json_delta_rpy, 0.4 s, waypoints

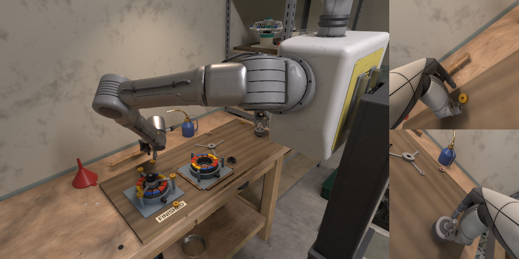R 468 -407 89, 0 0 -100, 97 26 0, 15, tips 15 29 134, 17 73 135, 7 47 80, -11 43 72. L 689 195 69, 0 0 -100, -100 0 0, 22, tips 14 -24 134, 17 -77 135, 7 -47 80, -11 -44 71. Base. Camera -173 654 709, 67 -58 -47, -67 -74 -4

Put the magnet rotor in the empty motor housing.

{"right": {"position": {"x": -0.2, "y": 0.8, "z": -0.2}, "grip": 0.10, "thumb": {"thumb_x": 1.0, "thumb_y": 4.0, "thumb_z": 0.0}, "index": {"index_x": 0.0, "index_y": -2.5, "index_z": 0.0}, "middle": {"middle_x": -0.1, "middle_y": -0.8, "middle_z": -0.7}, "ring": {"ring_x": 0.0, "ring_y": -0.7, "ring_z": -0.5}}, "left": {"position": {"x": 0.1, "y": -0.2, "z": -0.2}, "thumb": {"thumb_x": 0.0, "thumb_y": 0.1, "thumb_z": 0.0}, "index": {"index_x": 0.0, "index_y": 0.2, "index_z": 0.0}, "middle": {"middle_x": 0.0, "middle_y": -0.1, "middle_z": 0.2}, "ring": {"ring_x": 0.0, "ring_y": 0.0, "ring_z": 0.1}}, "base": {"forward": 0.1, "left": -0.1, "turn_left": 0.0}}
